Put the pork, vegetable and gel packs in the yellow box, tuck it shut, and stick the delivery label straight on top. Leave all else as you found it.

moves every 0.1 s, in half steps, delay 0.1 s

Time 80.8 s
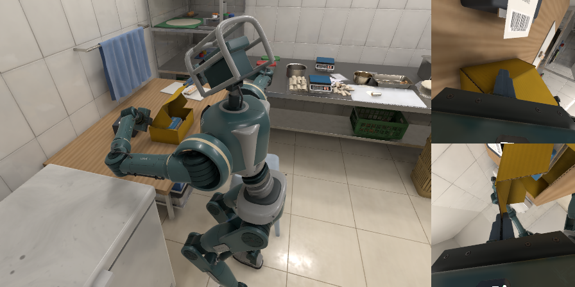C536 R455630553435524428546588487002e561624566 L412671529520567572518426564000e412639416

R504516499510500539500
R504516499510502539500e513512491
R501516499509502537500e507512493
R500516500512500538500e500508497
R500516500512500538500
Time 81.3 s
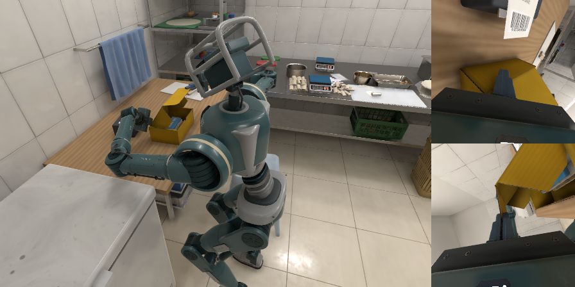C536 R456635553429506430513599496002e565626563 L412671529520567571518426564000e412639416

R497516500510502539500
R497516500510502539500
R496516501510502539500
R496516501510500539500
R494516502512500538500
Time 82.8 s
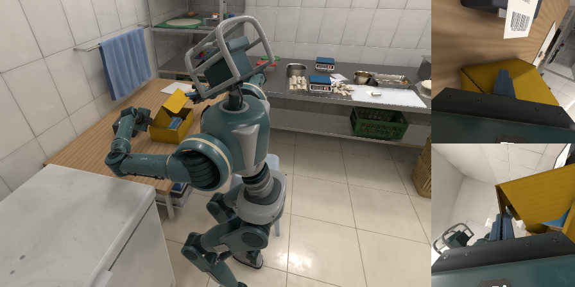C536 R454643553435474428451586514002e553624568 L412671529520567572518426564000e412639416

R507486499493500471500
R506486498492500473500
R506486498493500474500
R504486499493500474500
R503488500494500478500
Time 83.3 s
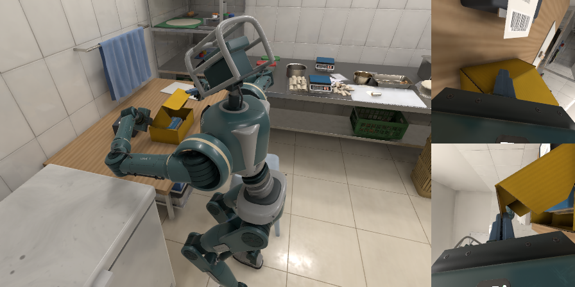C536 R456640553430488430477597507002e562626565 L412671529520567572518426564000e412639416

hold
hold
hold
R500498500500500500522
hold
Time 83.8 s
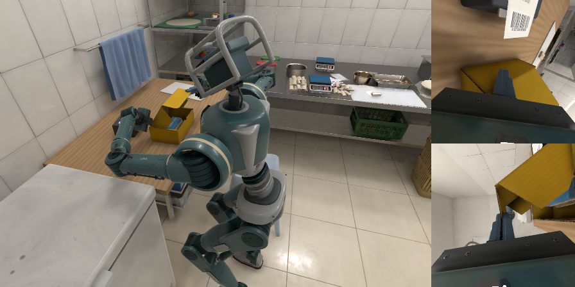C536 R456638553429493430487599504002e564626564 L412671529520567572518426564000e412639416

R501500499
hold
hold
hold
R507502507
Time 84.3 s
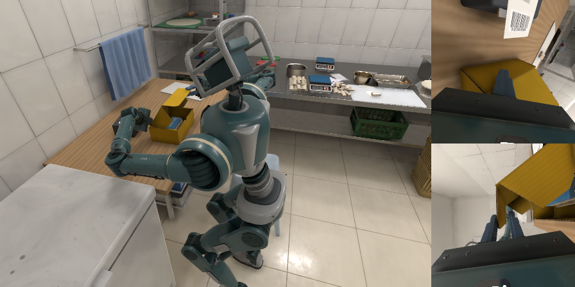C536 R456638553429493430487599504024e564626564 L412671529520567572518426564000e412639416

R523504523
R530494537506498500540
R526472544517494504540
R514456533528488507540
R498452510538482509540
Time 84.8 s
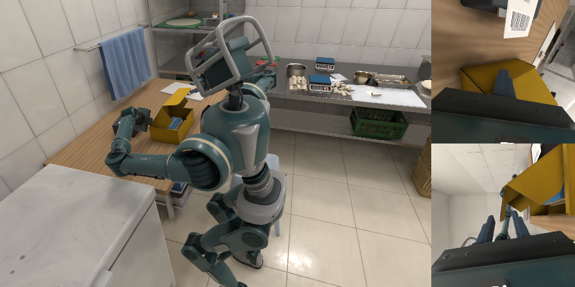C536 R462634561431498428485598512042e565626563 L412671529520567572518426564000e412639416

R490460495544478514539
R494476490544478517500
R499490490543478518500
R499494490546478518500
R498492489546476518500
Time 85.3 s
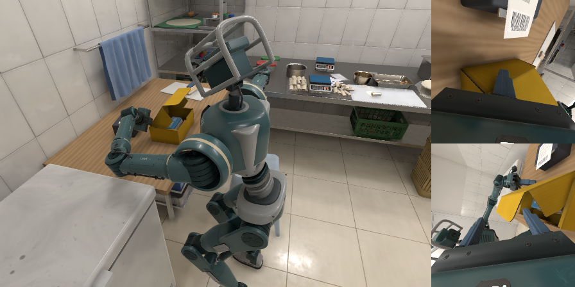C536 R461627560446521419465582545086e557623567 L412671529520567572518426564000e412639416

R499492487544476517500
R498494489544478517500
R497494487543478518500
R495494486544476520500
R494496484546476518500
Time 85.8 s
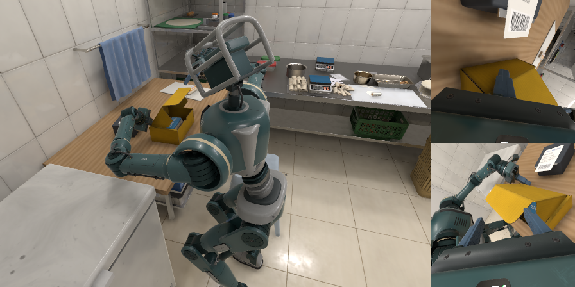C536 R460625556458548423441550563085e550619569 L412671529520567572518426564000e412639416

R490494482544478517500
R488496481544478517500
R484496476544478517500
R475494466544476517500
R466494453544476517500
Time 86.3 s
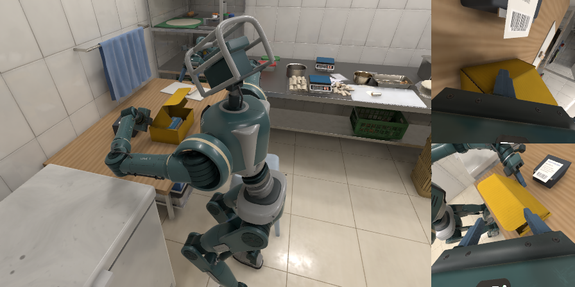C536 R456624550463571440421511561085e545615570 L412671529520567572518426564000e412639416

R458496444544476517500e463468501 L500500500
R451498436544476517500e456462499
R446498430543476515500
R449500433540478515500
R454500442535482515500
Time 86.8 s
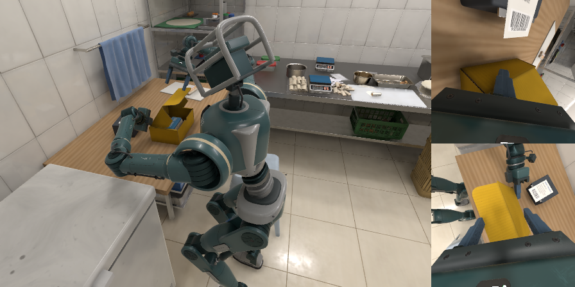C536 R443623533463586465410476537085e533606570 L412671529520567572518426564000e412639416

R467498457525486510500
R484498479512492505500
hold
hold
hold
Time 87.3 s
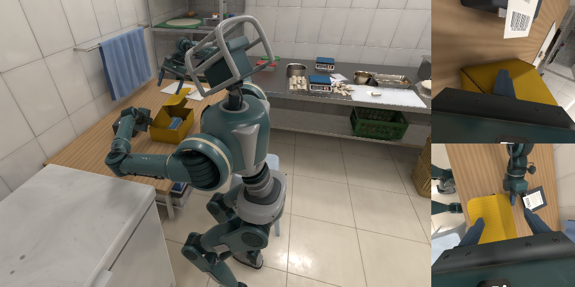C536 R438623526460588476409465525085e524601568 L412671529520567572518426564000e412639416

R503524497
R506546495500498500500
R507552496
R507550496e514514504
R509552498e517514504
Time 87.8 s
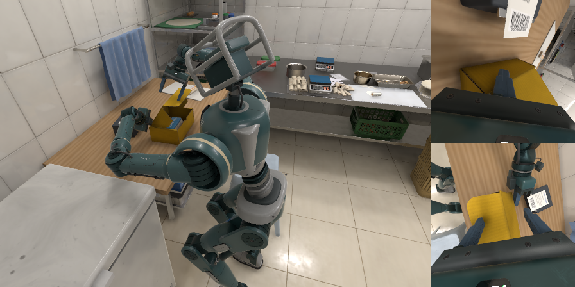C536 R439632525460588475409465524085e526604570 L412671529520567572518426564000e412639416

R509554498500500500490e514518504
R503560500e512520505
R494564502500500500477
R487562503
R486556505500500500484
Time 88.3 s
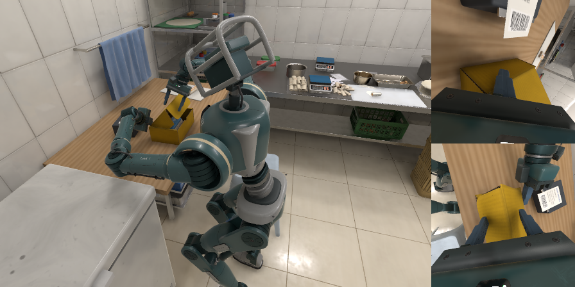C536 R440648525461588475409466524063e529609571 L412671529520567572518426564000e412639416

R491544502
R500534500
R509532498
R511532498
R509524498
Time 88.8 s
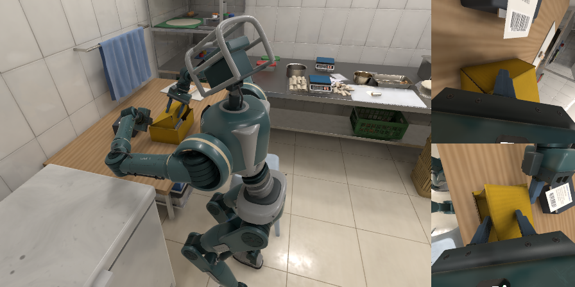C536 R440657525460588475409465524052e529612571 L412671529520567572518426564000e412639416

R503512500
hold
hold
R507508499499500499520 L494490490
R516512497 L487476479500498500536
R517510495 L486456478506494500500
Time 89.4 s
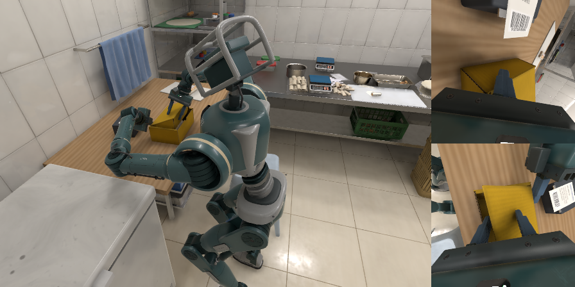C536 R441659525460588475409465523052e531614571 L412671529520567572518426564000e412639415

R511506498 L493442483514490501500
R509508498 L499432490521484503500
R511510498 L509426498527482503500
R513510497 L511428501527482503500
R511510498 L507430502527480503500
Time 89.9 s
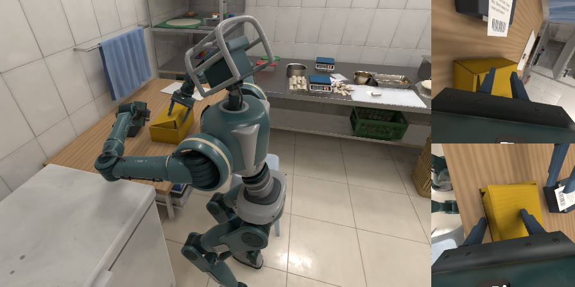C536 R444662524459588475409465524073e534615571 L411654525510556582513417554036e408634405

R511512498 L504438504528480502500
R511512498 L500446506530482503500e498506483
R509512498 L488454508529492506500e499508487
R504514499 L477462510529502512500
R504514499 L467484514529510514500
